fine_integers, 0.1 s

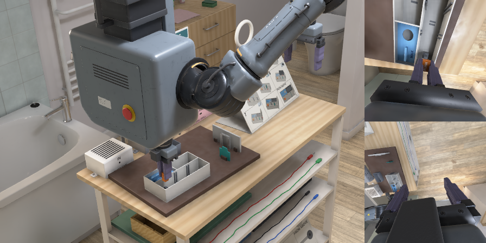R 485 -208 529, 0 0 -100, 0 -100 0, 94. L 203 145 115, 0 1 -100, -6 -100 -1, 16. Base. Camera -851 -981 1203, 62 61 -50, 67 -74 -6
48529,-20762,52888,31402,-15,-8,9400,20332,14459,11521,-31326,901,-34,1639,0,0,0

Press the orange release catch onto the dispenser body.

48518,-20739,52872,31411,-12,-6,9400,20170,14494,11399,-31419,1171,-18,0,-3,10,0
